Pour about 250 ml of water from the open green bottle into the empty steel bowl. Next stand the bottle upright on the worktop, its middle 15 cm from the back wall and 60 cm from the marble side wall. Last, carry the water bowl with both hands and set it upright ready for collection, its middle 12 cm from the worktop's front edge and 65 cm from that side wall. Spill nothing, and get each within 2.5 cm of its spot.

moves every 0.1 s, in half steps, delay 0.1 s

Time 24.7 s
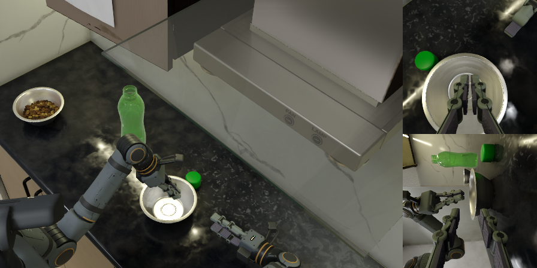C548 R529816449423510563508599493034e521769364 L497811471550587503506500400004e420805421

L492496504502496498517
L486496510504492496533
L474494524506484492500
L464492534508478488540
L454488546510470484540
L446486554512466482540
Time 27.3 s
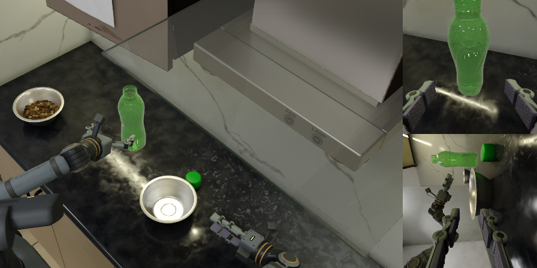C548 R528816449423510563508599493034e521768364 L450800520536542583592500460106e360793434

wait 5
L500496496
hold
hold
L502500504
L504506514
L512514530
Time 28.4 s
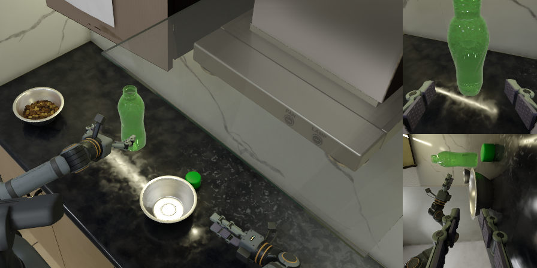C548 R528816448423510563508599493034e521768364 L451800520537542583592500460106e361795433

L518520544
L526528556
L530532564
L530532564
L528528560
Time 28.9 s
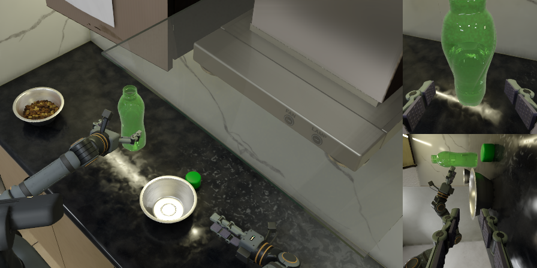C548 R528816449423510563508599493034e521768364 L456807532537543583591500460106e376801434

L522522548
L516518538
L510510524
L506504514
L502500504
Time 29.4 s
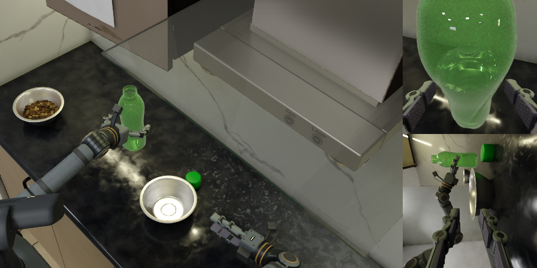C548 R528816449423510563508599493034e521768364 L460812542537543583591500459106e385802436

hold
hold
L500496498500500500461
hold
hold
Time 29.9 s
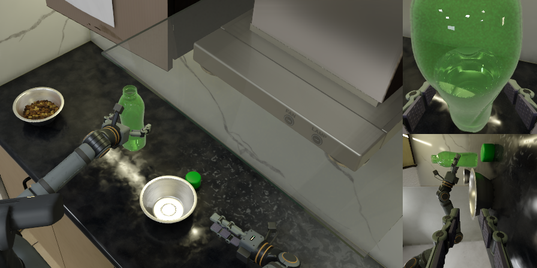C548 R528816449423510563508599493034e521768364 L460812542537543583591500460103e385802436

hold
L498498496
hold
hold
hold
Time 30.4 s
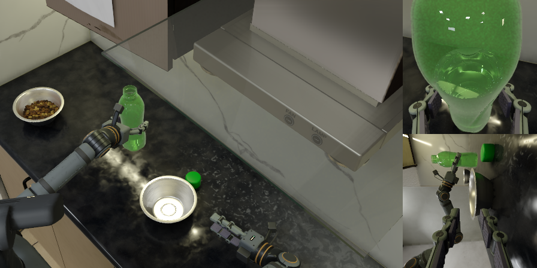C548 R528816449423510563508599493034e521768364 L460812542537543583591500460073e385802436

L500498496500500500493
hold
hold
hold
L498498498500500500504
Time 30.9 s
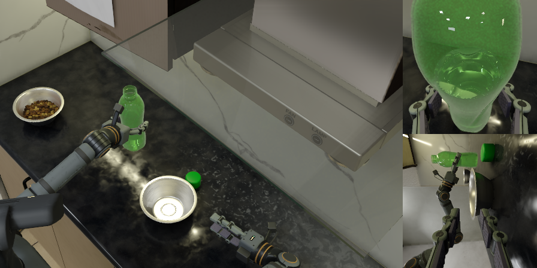C548 R528816449423510563508599493034e521768364 L460812542537543583591500460073e385802436

hold
hold
hold
L500492498
L500486498
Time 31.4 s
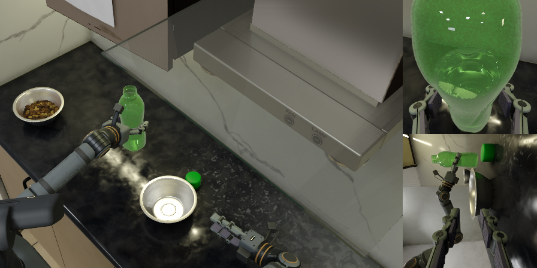C548 R528816448423510563508599493034e521768364 L460812542537543583591500460073e385802436

L500478496502500502500
L500470492504502504500
L502466484510504508500
L502468476512506512500
L502470470516508518500
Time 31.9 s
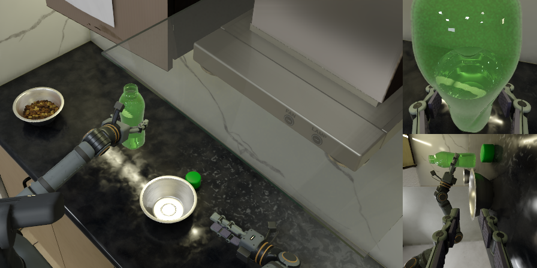C548 R528816449423510563508599493034e521768365 L461808541536541584591506458073e384802435

L504476466518510522500
L506486462522512528500
L506494458524514530500
L506498454526516532500
L506502454526516534500
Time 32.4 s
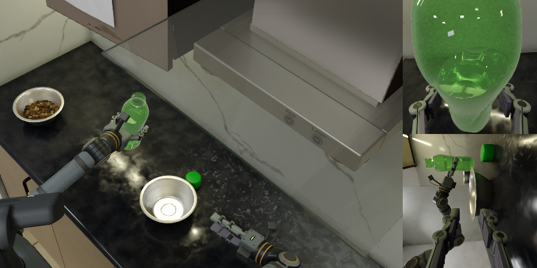C548 R528816449423510563508599493034e521768364 L462806533536535586583531453073e382805430

L506504454526516534500
L506502454526516534500
L506502454526514534500
L506502452526514534500
L508502452526514534500
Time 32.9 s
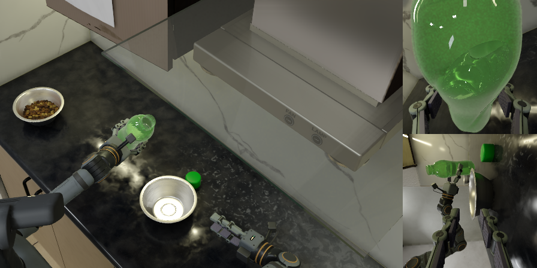C548 R528816449423510563508599493034e521768364 L463808524537528589565560454073e381809421

L508502454526516534500
L506502454526516534500
L506504454526516534500
L506502456524514530500
L506502460522512528500
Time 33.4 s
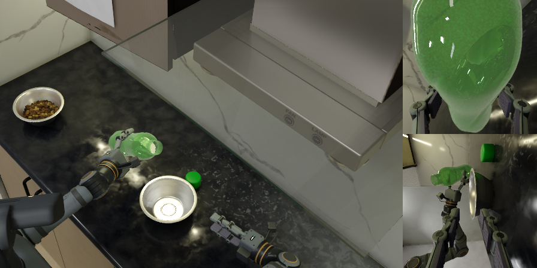C548 R528816449423510563508599493034e521768364 L464810515541521589543581461073e380811413

L504500466518510524500
L504500472516510520500
L502498480512508514500
L502498486508506510500
L500496490
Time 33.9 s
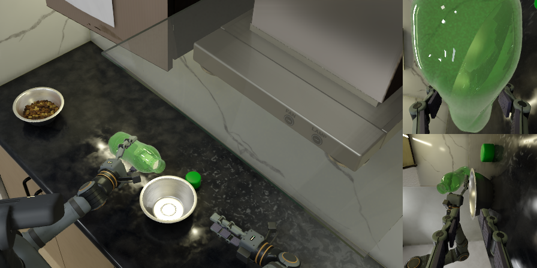C548 R528816449423510563508599493034e521768364 L466811509545517588527591469073e379813406

hold
hold
hold
L498496498504500502500
L496496498506500504500
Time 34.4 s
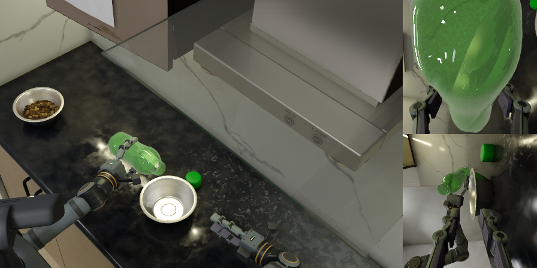C548 R528816449423510563508599493034e521768364 L466811508545517588525592469073e378813406

L496500498510500508500
L496502498514500510500
L496504500516500514500
L496504500518500514500
L496500500518500516500
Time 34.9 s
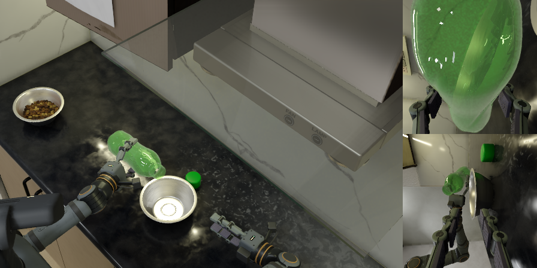C548 R528816449423510563508599493034e521768364 L465812509544512589518596478073e379813404

L496500498518500514500
L498496498516498512500
L498496496512500508500
L500494496508500506500
L498494496504500504500
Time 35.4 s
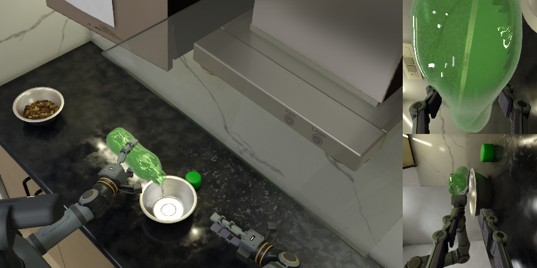C548 R528816449423510563508599493034e521768364 L465813509543506590510599488073e380813403

L498492498
L498492498502500502500
L500490496504500502500
hold
L500492496504500502500
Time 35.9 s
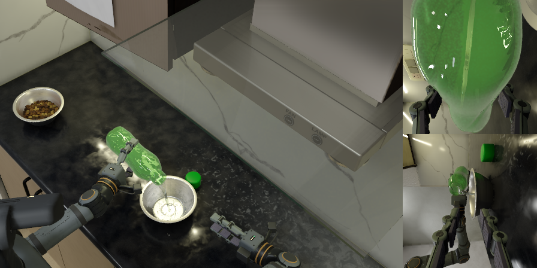C548 R528816449423510563508599493034e521768364 L465813510543505590508599490073e380813403

L500492496504500502500
hold
L498492496504500502500
L498492498
L498492498504500502500
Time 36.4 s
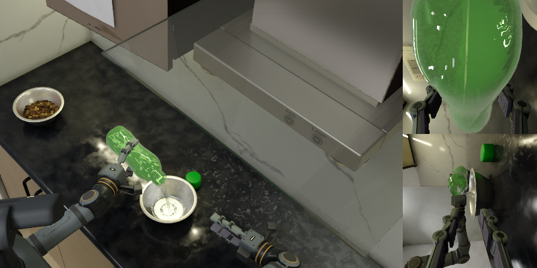C548 R528816449423510563508599493034e521768364 L465812509543504590506600493073e380813403

L500492498
L500492496504500502500
L500492496502500502500
L500492496502500502500
L498492496502500502500
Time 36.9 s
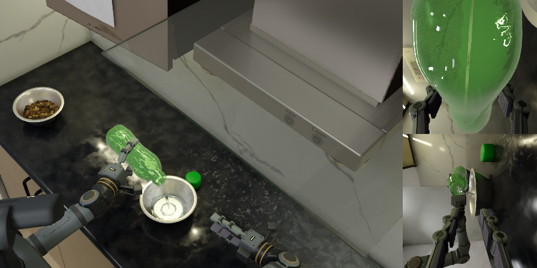C548 R528816449423510563508599493034e521768364 L465811509543503590505600494073e380813403

hold
hold
hold
hold
hold
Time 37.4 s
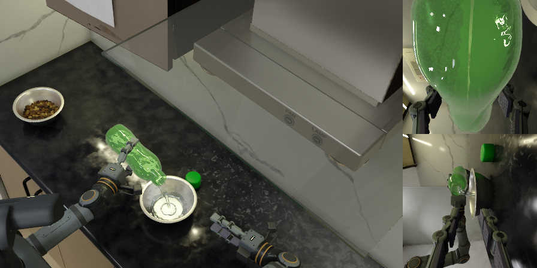C548 R528816449423510563508599493034e521768364 L465811509543503590504600495073e380813403

hold
hold
hold
hold
hold
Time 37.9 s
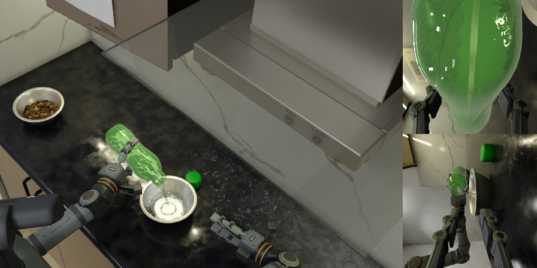C548 R528816449423510563508599493034e521768364 L465811509543503590504600495073e380813403

hold
hold
hold
hold
hold
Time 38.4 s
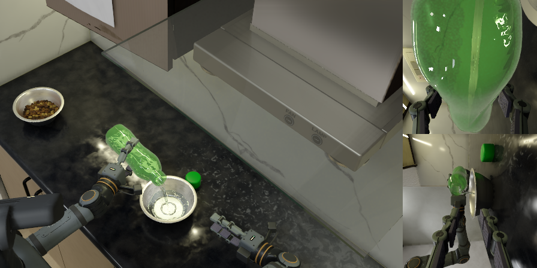C548 R528816449423510563508599493034e521768364 L465811509543503590504600495073e380813403

hold
hold
hold
L500498498498500498500
L500500496494500496500
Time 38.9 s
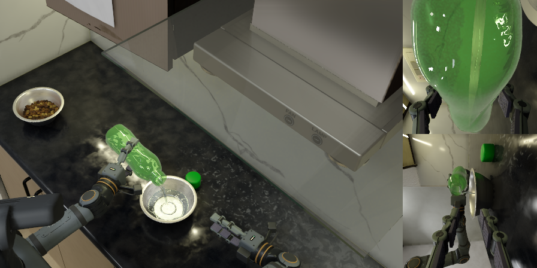C548 R528816449423510563508599493034e521768364 L465811509543503590504600495073e380813403

L500502496488500490500
L500502496484500486500
L500500496478500480500
L502494496474500476500
L504486496470500474500
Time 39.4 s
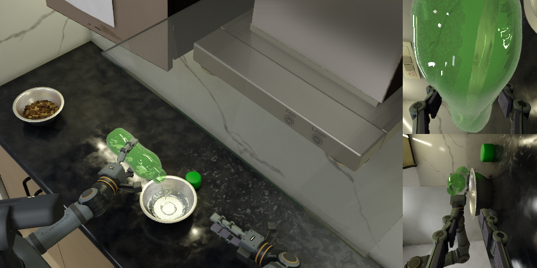C548 R528816449423510563508599493034e521768364 L465812509544511589516597481073e379813404

L508482502468500474500
L512480512468500474500
L516480522468500472500
L518482536468500472500
L520486544468500472500
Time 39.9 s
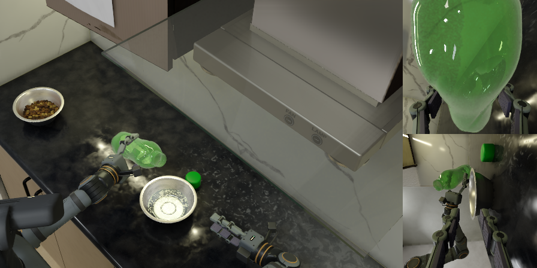C548 R528816449423510563508599493034e521768364 L468810512547523585534585459073e379812410

L522486550468500472500
L522488552468500472500
L522486552468500472500
L520486552468498472500
L520484550468498472500
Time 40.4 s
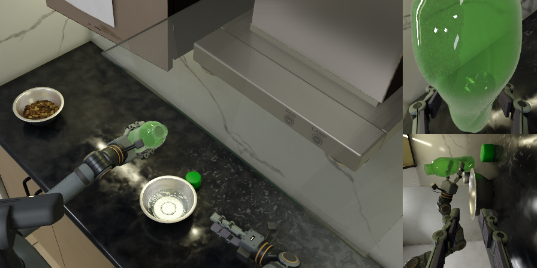C548 R528816449423510563508599493034e521768364 L473808525554534577552558438073e384807427

L520484550468498472500
L522486550466500472500
L522486552466500472500
L522486552468500472500
L522486550468498472500
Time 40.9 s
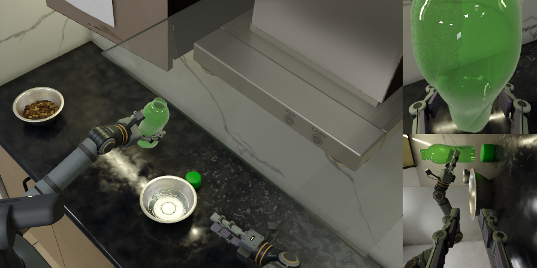C548 R528816449423510563508599493034e521768365 L479806537562541567561527426073e390800439

L520490544470498474500
L516496538474498478500
L512508530480500484500
L508518520486500488500
L504524508
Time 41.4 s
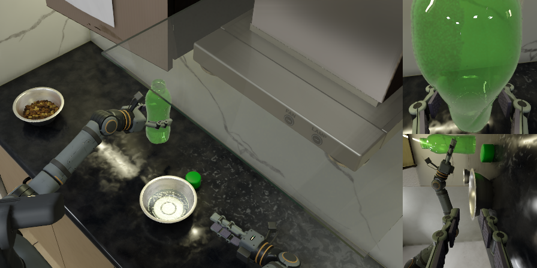C548 R528816449423510563508599493034e521768365 L482807546569542559564503423073e396795445

L500524500
L500516496500498500500
L500508494
L500500496
L498498496500500500533
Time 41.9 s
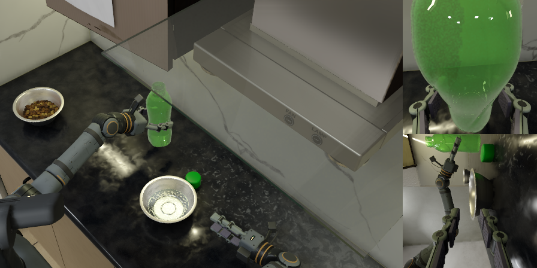C548 R528816449423510563508599493034e521768365 L483812547569542558565500424073e398794445

hold
hold
hold
hold
hold
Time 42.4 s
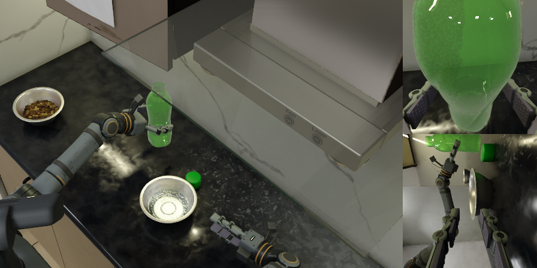C548 R528816449423510563508599493034e521768364 L483812547569542558564500424106e398794445

hold
hold
hold
hold
hold
